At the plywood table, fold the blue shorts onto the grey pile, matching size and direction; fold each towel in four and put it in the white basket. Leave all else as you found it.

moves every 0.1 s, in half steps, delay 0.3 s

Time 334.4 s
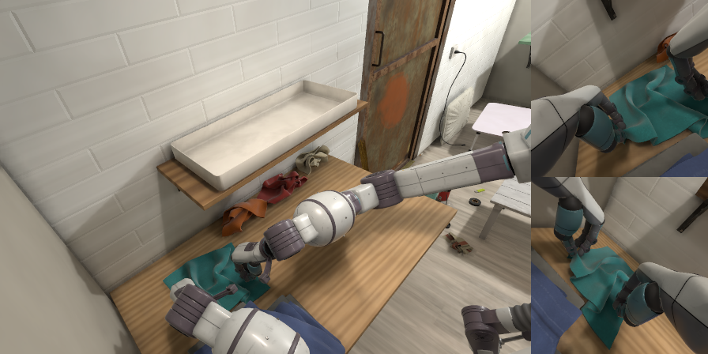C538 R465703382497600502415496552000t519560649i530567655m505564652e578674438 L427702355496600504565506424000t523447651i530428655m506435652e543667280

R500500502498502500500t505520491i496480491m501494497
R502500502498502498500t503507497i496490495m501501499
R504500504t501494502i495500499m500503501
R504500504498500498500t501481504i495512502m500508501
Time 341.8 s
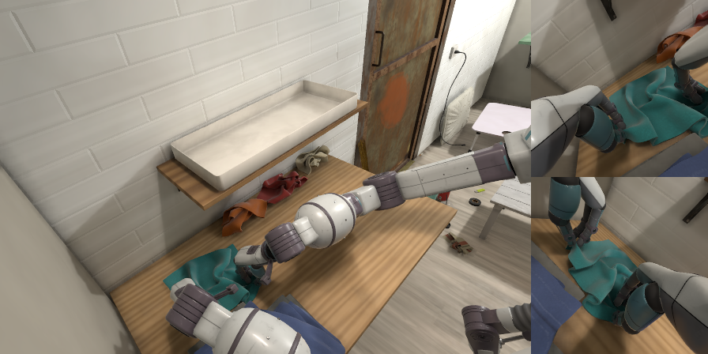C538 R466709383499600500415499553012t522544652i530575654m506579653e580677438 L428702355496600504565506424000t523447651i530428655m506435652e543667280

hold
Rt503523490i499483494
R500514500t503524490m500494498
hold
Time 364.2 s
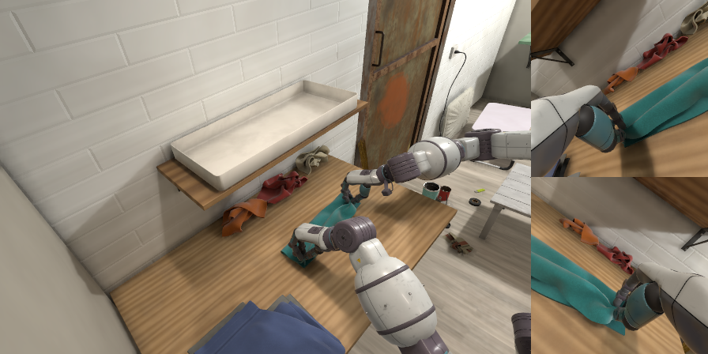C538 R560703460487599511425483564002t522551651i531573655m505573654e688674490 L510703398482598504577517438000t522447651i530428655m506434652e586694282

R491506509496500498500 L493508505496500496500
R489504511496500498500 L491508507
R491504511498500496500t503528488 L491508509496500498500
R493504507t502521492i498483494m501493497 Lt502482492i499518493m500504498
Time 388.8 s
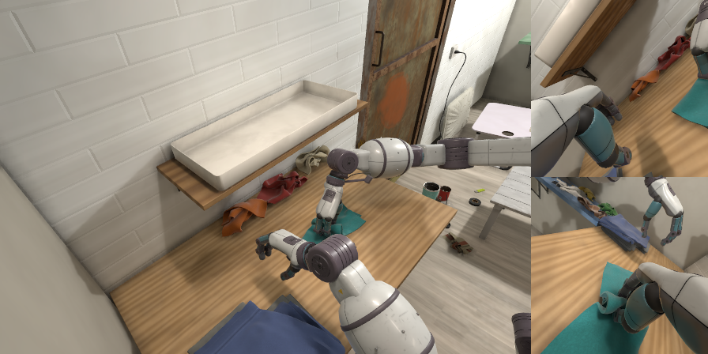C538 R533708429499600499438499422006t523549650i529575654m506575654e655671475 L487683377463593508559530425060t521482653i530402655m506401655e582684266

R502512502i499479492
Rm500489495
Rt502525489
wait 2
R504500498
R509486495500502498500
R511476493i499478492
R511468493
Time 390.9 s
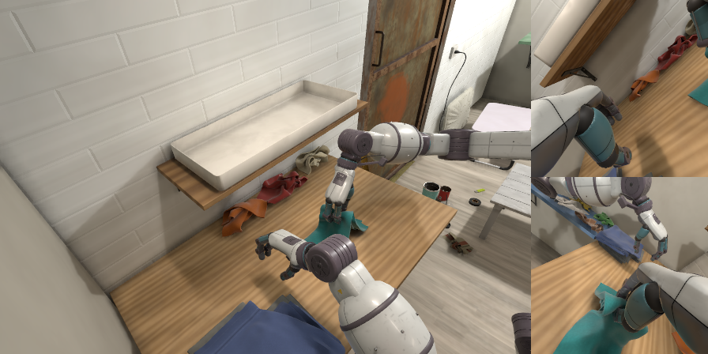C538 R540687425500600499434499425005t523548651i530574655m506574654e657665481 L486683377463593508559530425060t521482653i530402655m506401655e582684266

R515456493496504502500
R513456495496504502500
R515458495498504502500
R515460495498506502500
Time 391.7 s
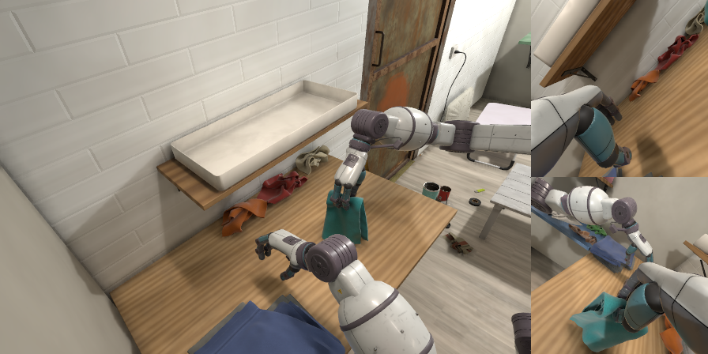C538 R546669423496600496429495430005t522548651i529574655m506574654e660660485 L486683377463593508559530425060t521482653i530402655m506401655e581683266

R508462499498504504500
R508462499498504504500
R508464497498504504500
R508466499496504504500
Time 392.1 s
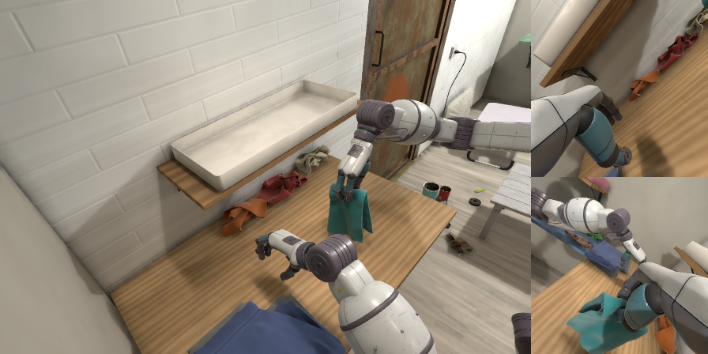C538 R548661423494600494428491432005t522548651i529574655m506574654e661658487 L486683377463593508559530425060t521482653i530402655m506401655e581683266

R508468499
R508470501498502502500
R504480498498502502500
hold
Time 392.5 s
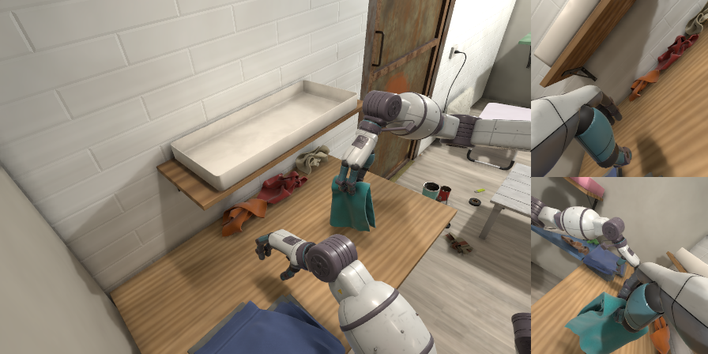C538 R549654422491599492426488434005t522548651i529574655m506574654e662656488 L486683377463593508559530425060t521482653i530402655m506401655e581683266

hold
hold
R500500500
hold
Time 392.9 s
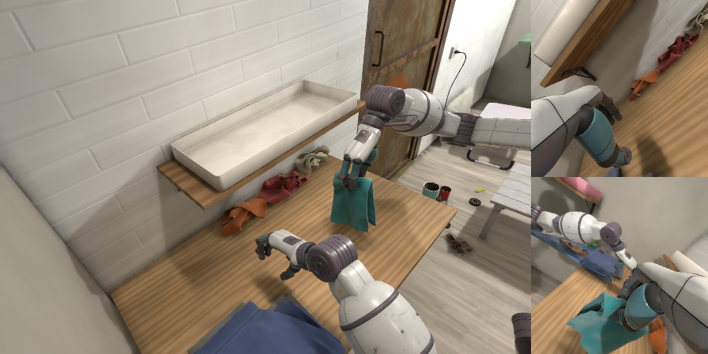C538 R550650422490599491425486435005t522549651i529574655m506574654e662655488 L486683377463593508559530425060t521482653i530402655m506401655e581683266

hold
hold
hold
hold
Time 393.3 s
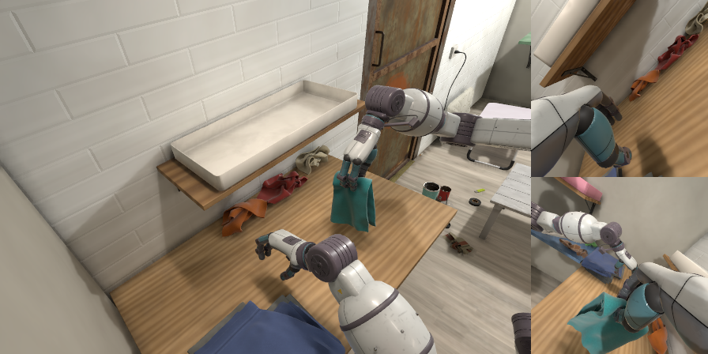C538 R550650422490599491426487435005t522549651i529574655m506574654e662655488 L486683377463593508559530425060t521482653i530402655m506401655e581683266

hold
hold
hold
hold
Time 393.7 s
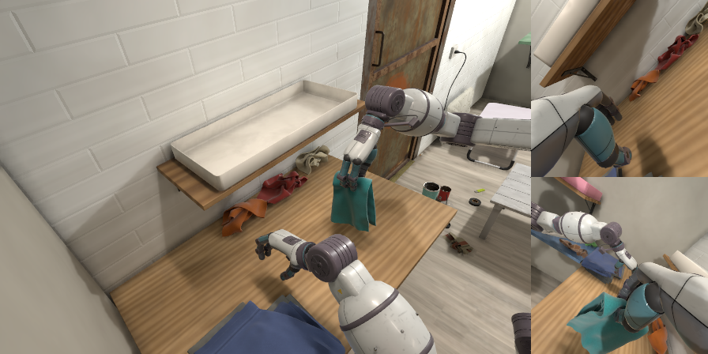C538 R550650422490599491426487435005t522549651i529574655m506574654e662655488 L486683377463593508559530425060t521482653i530402655m506401655e581683266

hold
R500496500 L502500502
R502474502498502504500e503488506 L507502511
R501448506495504508500e505478511 L514504522502500500500
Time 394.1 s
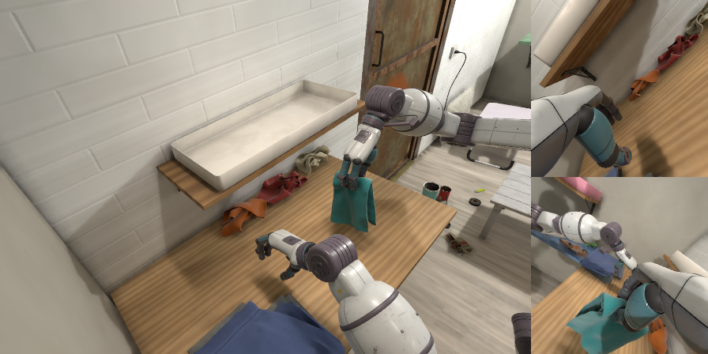C538 R550650422490599491426487435005t522549651i529574655m506574654e662655488 L486683377463593508559530425060t521482653i530402655m506401655e581683266

R503434508493506509500e503480508 L517504528
R503434508491506509500e501484506 L517504528502502500500
R501434506491506509500 L517504528504502500500
R501434506493504509500 L517506528
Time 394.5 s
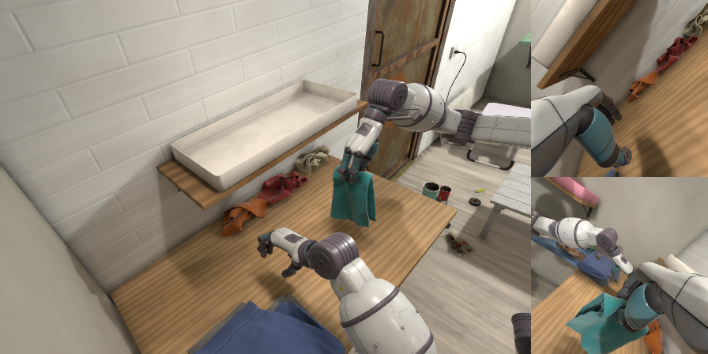C538 R550643423487599489425483436005t521549651i529574655m506574655e662652489 L488684380463593509559531425060t521482653i530402655m506401655e581684267

R501434506493504509500 L517504528502500498500
R503436506493504509500 L517504526502500498500
R503434508493506509500 L517504528
R501434506493506509500 L519506528504502500500
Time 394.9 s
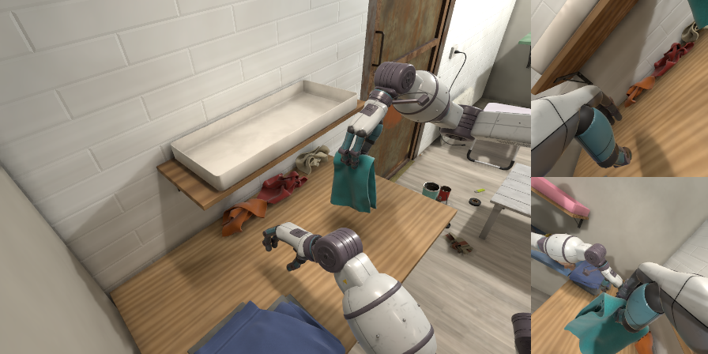C538 R550629424480597484424474440005t521549651i529575655m506574655e662649491 L492685386463592511559532426060t521482653i530402655m506401655e582686270

R501434506493506509500 L517504528
R499436506493504509500 L516506524504500498500
R491438505495502510500t504526489 L514504524
R483442504495502508500 L514504520
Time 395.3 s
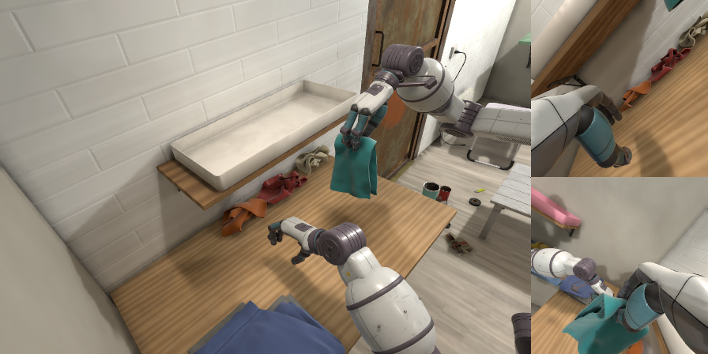C538 R551616425473594480424467444005t521549651i529575655m506574655e661645491 L496685392464592513558533426060t521482653i530402655m506401655e583688274

R477444504495502506500 L512504519502502500500
R478442502495502506500e477466494 L510504517
R478442502497502506500 L510504517
R477440504497502506500m501487494 L512502517502500500500
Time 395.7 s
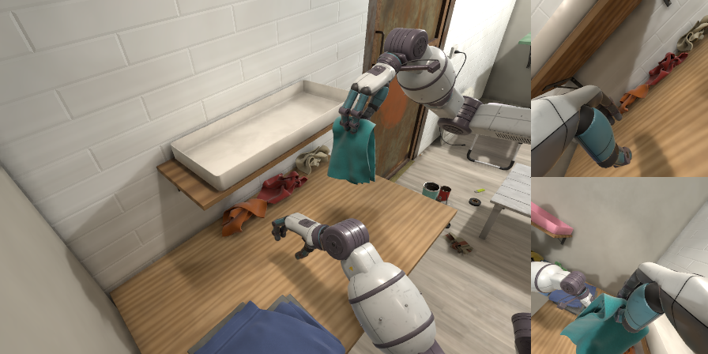C538 R548603426468592477425460447005t521549651i529575655m506575655e658641491 L499686396464592514559534426060t521482653i530402655m506401655e584690277

R477442504497502506500 L512504517
R477444504495502506500 L512504517502500498500
R477442504495502506500 L512504517502502498500
R477442504497502506500 L512504519
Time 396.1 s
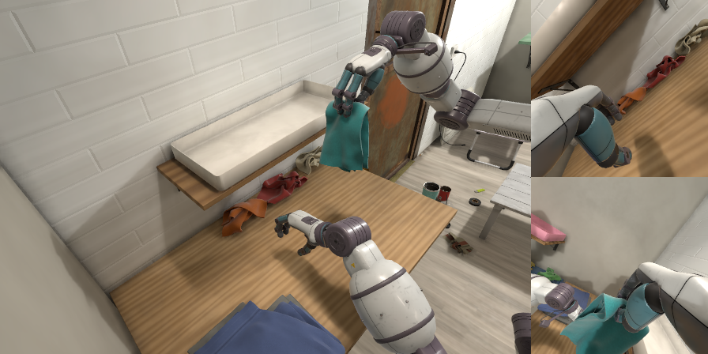C538 R543589427464590475426456449005t521550651i529575655m506575655e651632488 L501687401464592516558535427060t521482653i530402655m506401655e585691280

R477442504497502506500 L510504519502500500500
R478442502497502506500 L512504517504500500500
R477444504495502508500 L512504517
R479442504 L512504517502502498500
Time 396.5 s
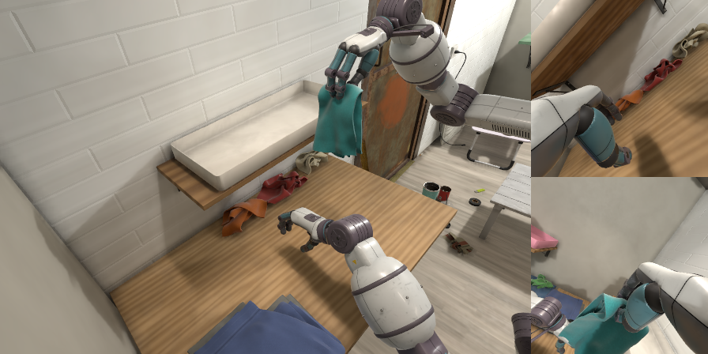C538 R538578427461588474427453451005t521550651i529575655m506575655e647628486 L503688404465592517558536426060t521482653i530402655m506401655e585692281

R477444504497502506500 L512504519
R480444502497502506500 L510502517502500500500
R486466501497502506500 L507502511502500500500
R496486502
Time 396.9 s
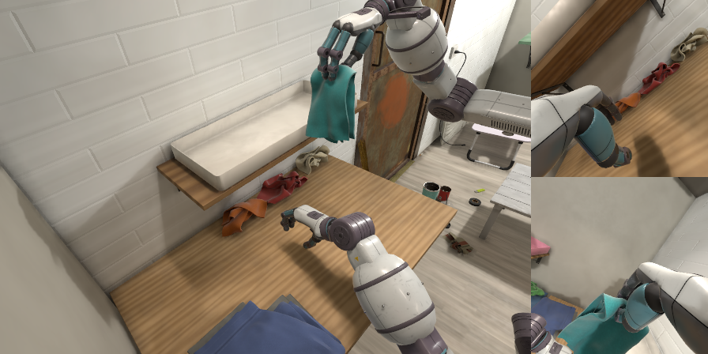C538 R534566428458586472428450452005t521550651i529575655m506575655e642621482 L506689408466592519558537427060t521482653i530402655m506401655e586694284

hold
hold
hold
hold
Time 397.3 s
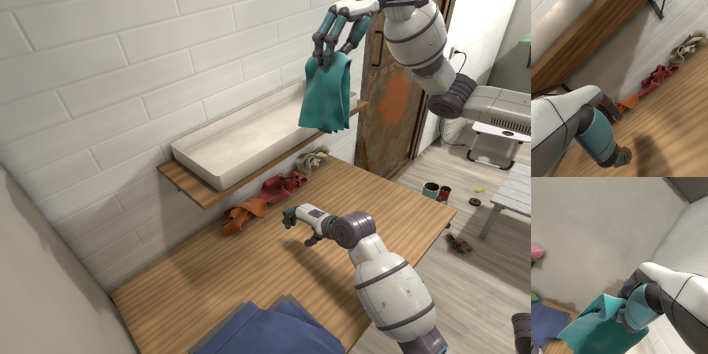C538 R531560428456585471429447453005t521550651i529575655m506575655e639616480 L507689410466592520558537427060t521482653i530402655m506401655e587694285

hold
hold
hold
hold
